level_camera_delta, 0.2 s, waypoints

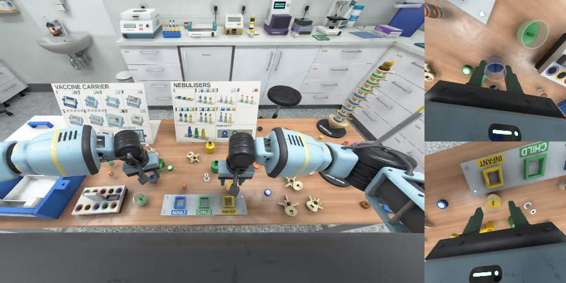R 73 512 224, -2 100 0, -100 -2 -2, 56. L -250 540 260, 0 100 0, -96 1 -28, 41. Base. Head 0 50. Camera 593, 0 77 64, 100 0 0

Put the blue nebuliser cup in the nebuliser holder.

R500500500 L513462490500499500496 B500500500
